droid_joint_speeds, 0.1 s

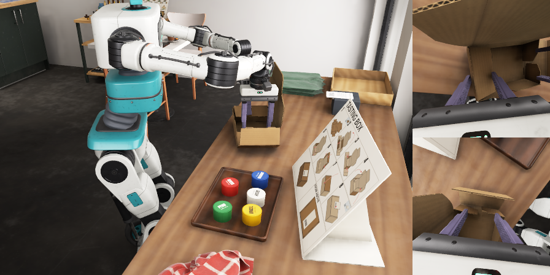R joints 85 31 -96 91 86 -82 153, 482 -130 78, -1 0 -100, -100 4 1, 80. L joints 67 32 -77 96 73 -78 59, 483 71 64, 9 -24 -97, -5 -97 23, 63. Torso joints 363. Base. Camera 224 -1336 685, 5 88 -47, 100 -7 -1

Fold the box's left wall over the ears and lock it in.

[0.00, -0.01, 0.00, 0.00, 0.00, 0.00, 0.00, 0.37, 0.10, -0.35, -0.30, -0.11, -0.40, -0.35, 0.36, 0.58, 0.000, 0.000, 0.000, 0.00]
